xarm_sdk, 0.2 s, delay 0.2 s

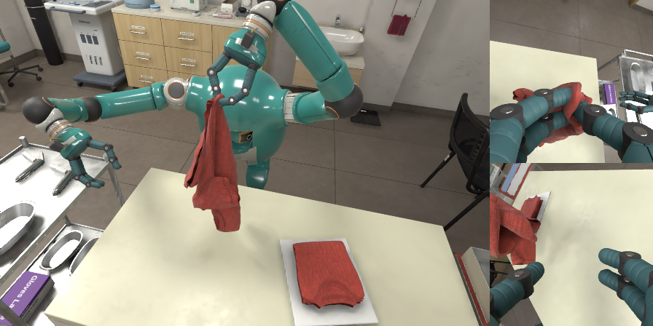R 565 -244 996, 20 79 -58, 53 -59 -62, 53, tips 0 -35 146, 12 34 147, -12 34 147. L 516 64 1248, 56 -31 -76, -7 -94 34, 0, tips 0 7 143, 12 -6 145, -12 -5 144. Base. Camera 1054 224 1545, -75 -14 -64, -22 97 5
right.set_servo_cartesian([565.0, -244.4, 995.9, -133.4, -32.1, 12.8])
right.set_gripper_position(355)
right.move_thumb(0.0, -35.4, 145.7)
right.move_index(11.5, 34.3, 147.0)
right.move_middle(-11.5, 34.4, 146.9)
left.set_servo_cartesian([515.9, 64.4, 1248.0, 156.1, -33.3, 9.7])
left.set_gripper_position(0)
left.move_thumb(0.0, 6.6, 142.8)
left.move_index(11.5, -5.6, 144.6)
left.move_middle(-11.5, -5.1, 144.3)
base.move(0.0, 0.0, 0.0)

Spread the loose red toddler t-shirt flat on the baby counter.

right.set_servo_cartesian([556.6, -237.7, 1000.2, -137.1, -44.3, 25.5])
right.set_gripper_position(360)
right.move_thumb(0.0, -35.3, 145.8)
right.move_index(11.5, 34.1, 147.0)
right.move_middle(-11.5, 34.2, 147.0)
left.set_servo_cartesian([511.4, 64.5, 1236.1, 169.1, -33.2, -11.6])
left.move_thumb(0.0, -15.1, 129.7)
left.move_index(11.5, 12.0, 135.5)
left.move_middle(-11.5, 11.1, 136.1)
